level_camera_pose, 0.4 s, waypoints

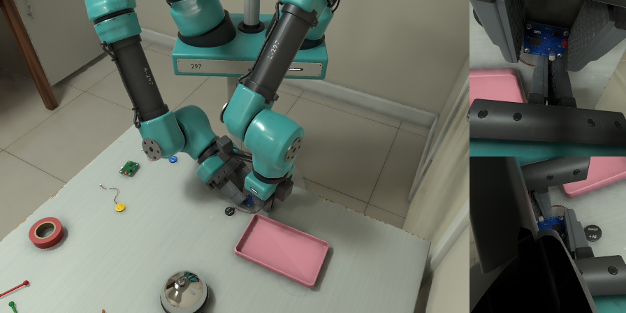R 17 642 526, 68 47 -56, -64 1 -77, 39. L 57 650 504, -6 100 4, 65 0 76, 5. Camera 666, -1 71 70, 100 1 0
R504661382568547444436501423039 L514663376494600504565500576005

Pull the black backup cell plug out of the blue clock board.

R504661382568547444436501423033 L514663376494600504565500576000
